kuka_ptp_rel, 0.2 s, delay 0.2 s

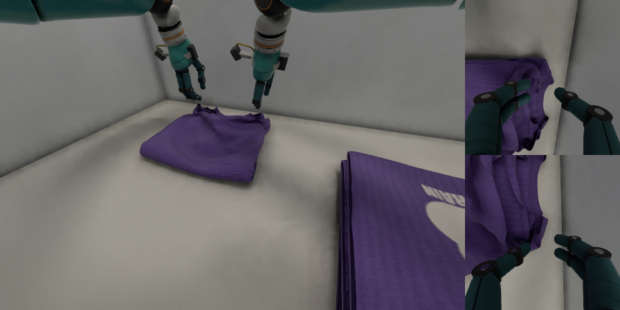R joints 84 17 -62 57 48 -72 68, 659 13 102, 50 2 -87, 85 -18 49, 35, tips 0 -26 145, 12 25 147, -12 25 147. L joints 73 37 -43 53 -119 71 12, 696 215 100, 39 -14 -91, 90 -18 41, 35, tips 0 27 146, 12 -25 147, -12 -25 147. Torso joints 480. Base. Head 10 38. Camera 193 15 247, 78 14 -62, 17 -99 0

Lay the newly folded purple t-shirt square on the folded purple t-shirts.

R: PTP_REL {A1 0.12, A2 0.33, A3 0.14, A4 0.67, A5 0.09, A6 -0.49, A7 0.17}
R: GRIP(36.4)
L: PTP_REL {A1 0.17, A2 0.28, A3 0.08, A4 0.33, A5 0.15, A6 0.37, A7 0.09}
L: GRIP(36.3)
